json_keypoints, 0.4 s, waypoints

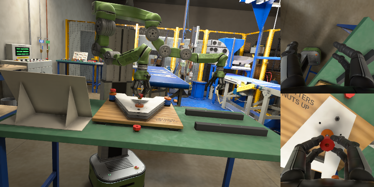R 480 -95 155, 0 0 -100, 0 -100 0, 16, tips 19 -16 145, 18 16 145, -18 17 145, -18 -17 145. L 377 713 161, 1 0 -100, 100 0 1, 91, tips 19 23 146, 18 -84 143, -18 -84 142, -18 23 146. Base. Camera 1418 -636 402, -85 49 -21, 48 87 8
{"right": {"points": [480.8, -94.8, 275.4, 480.5, -76.7, 155.4, 480.4, -112.4, 155.3], "thumb": [19.0, -15.7, 145.2], "index": [18.4, 16.1, 145.5], "middle": [-18.4, 16.5, 144.9], "ring": [-18.4, -16.5, 145.3]}, "left": {"points": [376.1, 713.3, 280.7, 432.1, 712.8, 161.0, 321.5, 712.9, 160.4], "thumb": [18.9, 22.7, 146.4], "index": [18.4, -83.8, 142.6], "middle": [-18.4, -83.6, 142.2], "ring": [-18.4, 23.2, 146.2]}, "base": [0.0, 0.0, 0.000]}

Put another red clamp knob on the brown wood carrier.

{"right": {"points": [481.2, -94.9, 254.2, 480.8, -84.1, 134.2, 480.8, -105.2, 134.2], "thumb": [18.1, -5.8, 140.8], "index": [19.4, 1.0, 139.5], "middle": [-17.9, 2.2, 140.0], "ring": [-17.4, 0.3, 137.6]}, "left": {"points": [376.4, 713.5, 280.5, 432.4, 713.0, 160.8, 321.7, 713.1, 160.2], "thumb": [18.9, 22.8, 146.4], "index": [18.4, -83.4, 143.0], "middle": [-18.4, -84.1, 142.5], "ring": [-18.4, 23.7, 145.8]}, "base": [0.3, 0.1, 0.001]}
